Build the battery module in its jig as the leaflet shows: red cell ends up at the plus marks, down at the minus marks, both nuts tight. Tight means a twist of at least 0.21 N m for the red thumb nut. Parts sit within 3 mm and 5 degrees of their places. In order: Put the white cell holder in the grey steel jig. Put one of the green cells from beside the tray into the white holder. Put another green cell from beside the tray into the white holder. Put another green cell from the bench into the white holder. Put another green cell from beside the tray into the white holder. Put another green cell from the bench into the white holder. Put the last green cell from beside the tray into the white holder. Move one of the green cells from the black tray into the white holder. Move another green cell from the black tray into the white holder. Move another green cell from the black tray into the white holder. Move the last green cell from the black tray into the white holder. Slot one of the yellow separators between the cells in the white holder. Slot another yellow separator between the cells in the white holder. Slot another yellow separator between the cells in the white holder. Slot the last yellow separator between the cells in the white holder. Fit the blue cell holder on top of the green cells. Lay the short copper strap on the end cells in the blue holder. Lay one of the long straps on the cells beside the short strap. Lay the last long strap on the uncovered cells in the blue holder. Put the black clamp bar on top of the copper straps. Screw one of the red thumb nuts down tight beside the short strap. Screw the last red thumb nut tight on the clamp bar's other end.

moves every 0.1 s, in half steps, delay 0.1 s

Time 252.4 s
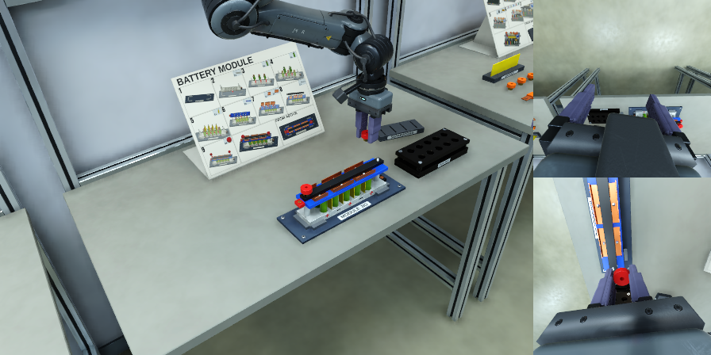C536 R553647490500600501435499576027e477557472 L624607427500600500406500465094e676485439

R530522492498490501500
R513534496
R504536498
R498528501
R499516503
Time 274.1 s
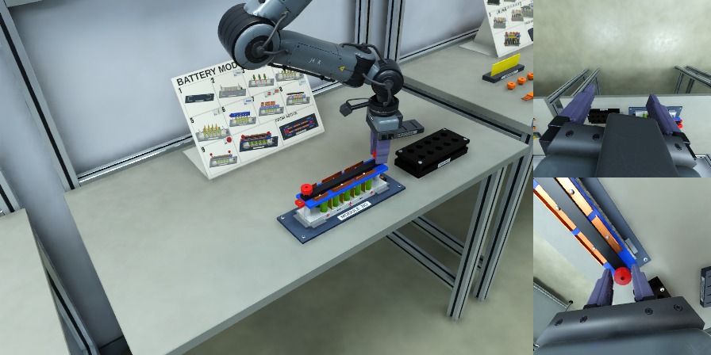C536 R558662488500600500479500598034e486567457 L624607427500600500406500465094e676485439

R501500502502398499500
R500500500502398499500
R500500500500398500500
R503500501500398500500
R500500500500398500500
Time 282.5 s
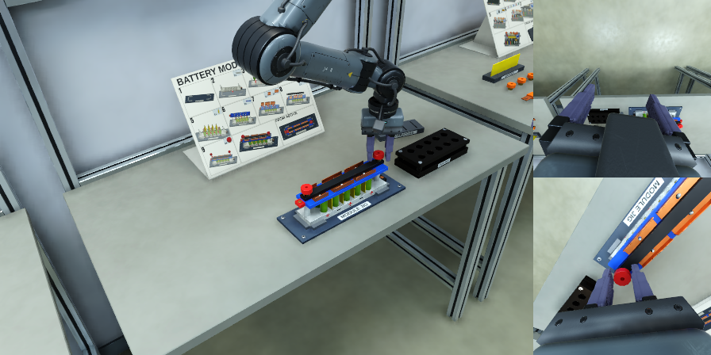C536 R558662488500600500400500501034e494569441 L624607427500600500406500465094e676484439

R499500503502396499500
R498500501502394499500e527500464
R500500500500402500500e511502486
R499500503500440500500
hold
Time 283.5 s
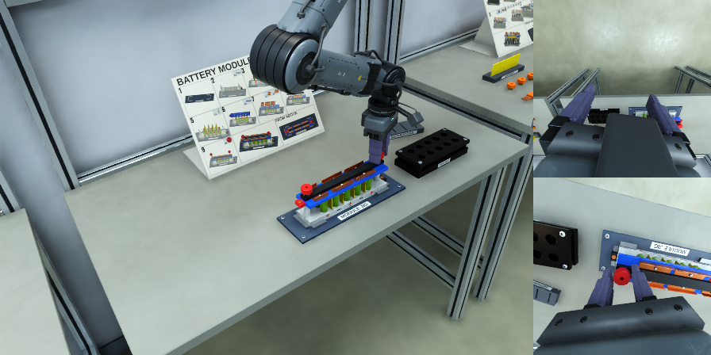C536 R558662488500600500442500418034e502569430 L624607427500600500406500465094e676485439

R500500500500524500500
R500500500500556500500
R500500500500588500500
R500500500500600500500
R500500500500600500500
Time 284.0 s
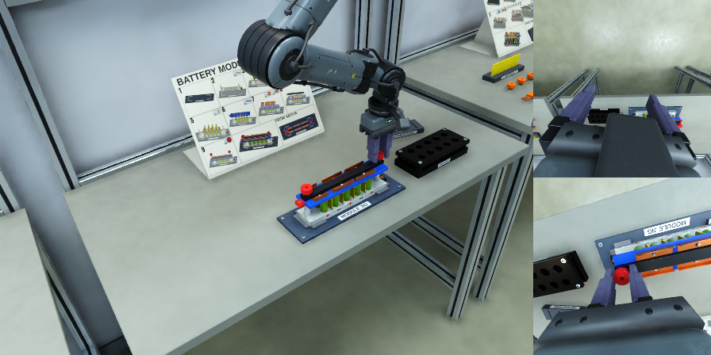C536 R558662488500600500409500459027e497569436 L624607427500600500406500465094e676485439

R500500500500602500500
R500500500500602500500
R500500500500602500500
R500500500500602500500
R500500500500600500500
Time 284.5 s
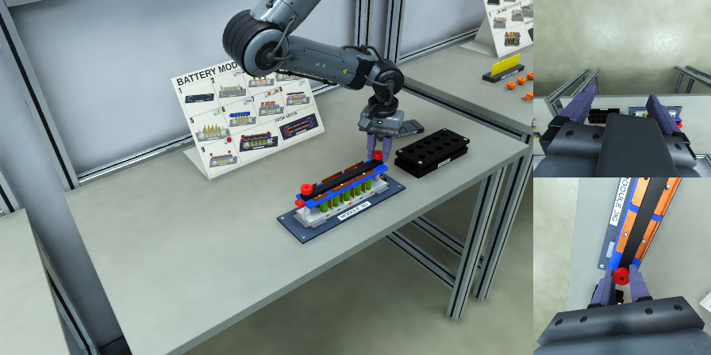C536 R558662488500600500416500554027e489568449 L624607427500600500406500465094e676485439

R500500500500602500500
R500500500500602500500
R500500500500602500500
R500500500500602500500
R500500500500602500500
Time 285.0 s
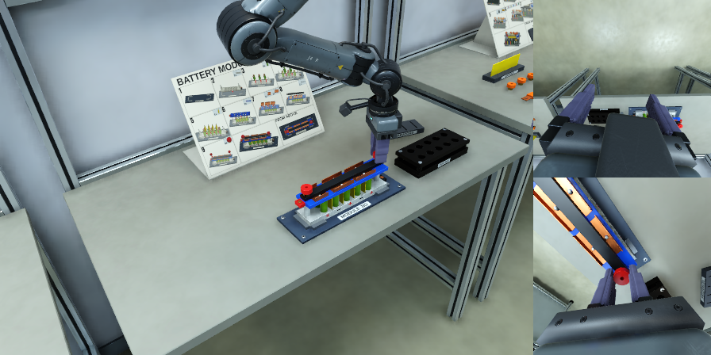C536 R558662488500600500499500600027e485567461 L624607427500600500407500465094e676485439

R500500500500602500500
R500500500500602500500
R500500500500602500500
R500500500500602500500
R502500499500602500500
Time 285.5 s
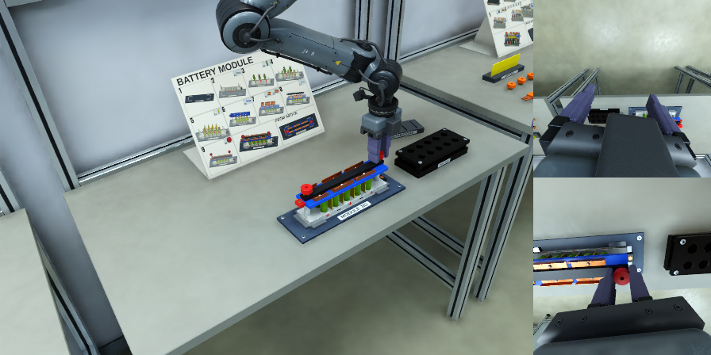C536 R558662488500600500583500556027e482566474 L624607427500600500407500465094e676485439

R502500499500602500500
R502500499500602500500
R500500500500602500500
R500500500500602500500e507490559
R502500499500602500500
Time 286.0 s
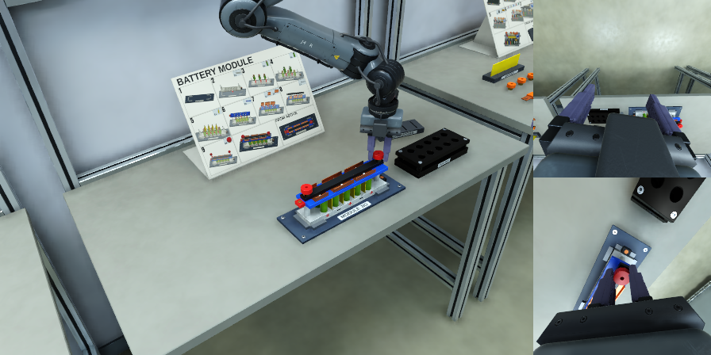C536 R558662488500600500592500461027e482563490 L624607427500600500406500465094e676485439

R502500499500602500500
R502500499500602500500e520486573
R500500500500604500500e513492540
R500500500500598500500e504496512
R500500500500560500500
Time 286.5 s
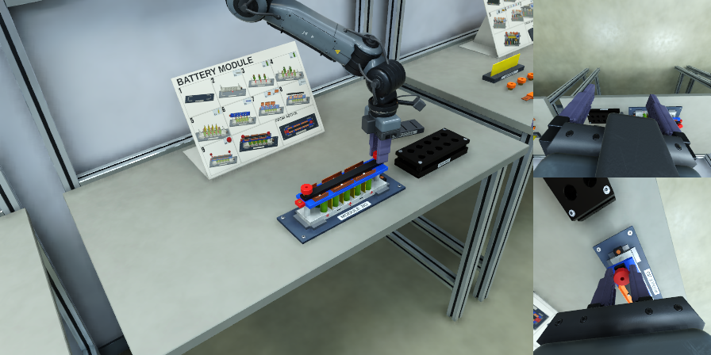C536 R558662488500600500520500402027e486560506 L624607427500600500407500465094e676485439

R500500500500522500500
hold
hold
R500500500500504500534
hold
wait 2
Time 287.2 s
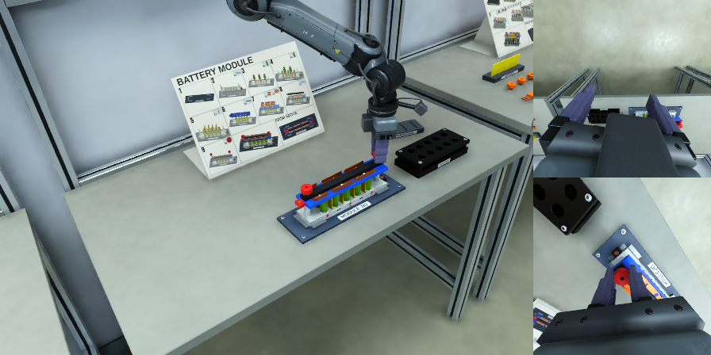C536 R558662488500600500504500400026e486560507 L624607427500600500406500465094e676484439

hold
hold
hold
hold
R500498500
R500492500500494500500
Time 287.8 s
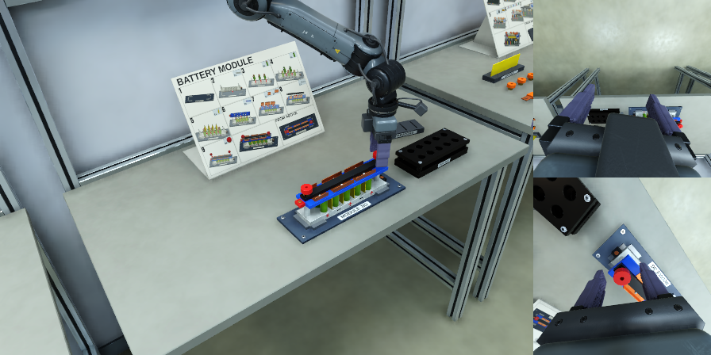C536 R558662488500600500502500400060e486560507 L624607427500600500406500465094e676484439

R500484500500486500500e490500480
R500472500500478500500
R501462497500470500500
R500458500500466500500
R500458500500464500500
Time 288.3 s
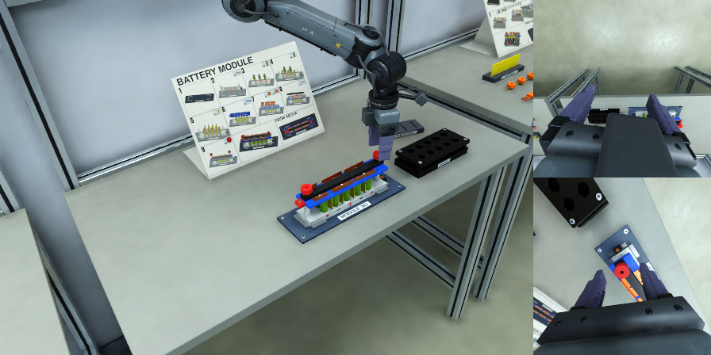C536 R558656488500600500519500402060e484559502 L624607427500600500406500465094e676484439

R500460500500466500500
R500464500501470502500
R498474501501476502500
R500484500498484501500
R497492499498492501500
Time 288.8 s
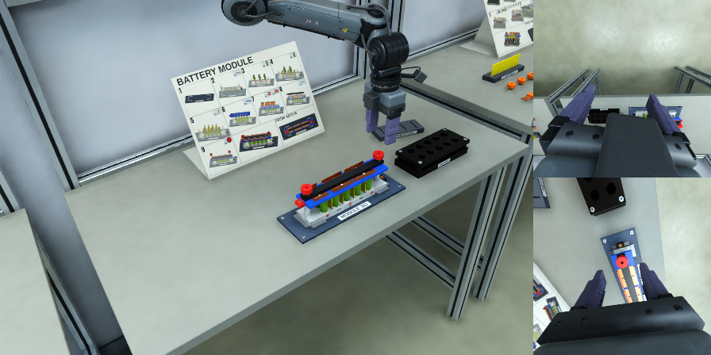C536 R559646488500600501547500412060e483560499 L624607427500600500406500465094e676484439

Re500504496
hold
hold
hold
hold
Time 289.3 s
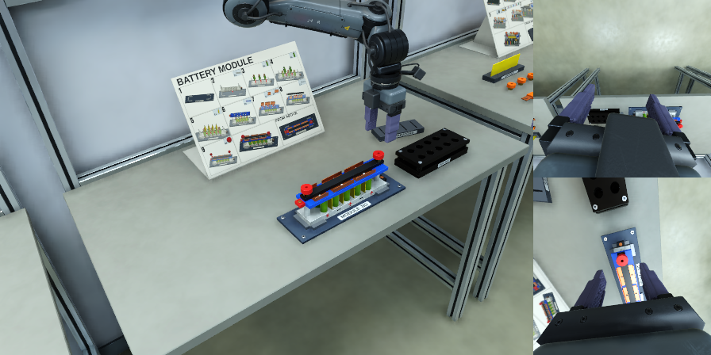C536 R558644488500600500550500413060e484561499 L624607427500600500406500465094e676485439

hold
hold
hold
hold
hold
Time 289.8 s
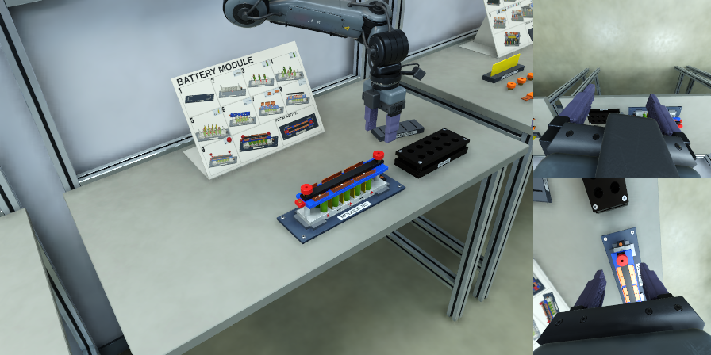C536 R558645488500600500550500413060e484561499 L624607427500600500406500465094e676485439

hold
hold
hold
hold
hold
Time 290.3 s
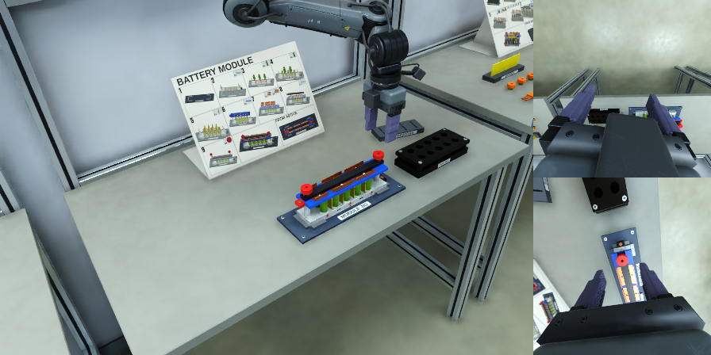C536 R558645488500600500550500413060e484561499 L624607427500600500407500465094e676485439

done
